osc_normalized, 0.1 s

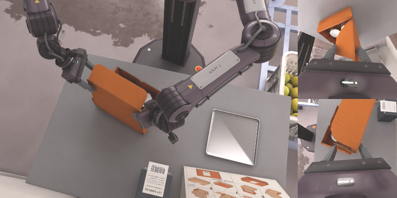R 537 -113 212, -6 55 -83, 95 29 13, 70. L 569 109 211, -20 -51 -83, 83 -54 14, 68. Base. Camera 833 269 1119, -32 -17 -93, -42 91 -2

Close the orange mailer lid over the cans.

[-0.040, 0.004, -0.019, 0.000, 0.000, 0.000, -0.08, -0.043, 0.002, -0.020, 0.003, 0.001, -0.002, -0.04, 0.000, 0.000, 0.000]
